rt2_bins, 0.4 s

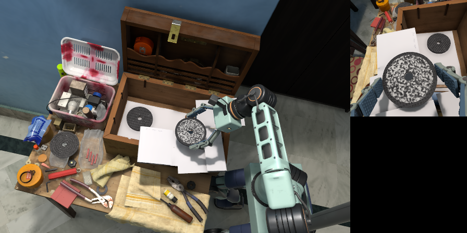R 357 -154 237, 60 3 -80, 4 -100 -1, 109. Camera 538 290 1240, -11 -44 -89, -99 2 11

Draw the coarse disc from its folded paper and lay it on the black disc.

0 181 85 126 128 127 109 71
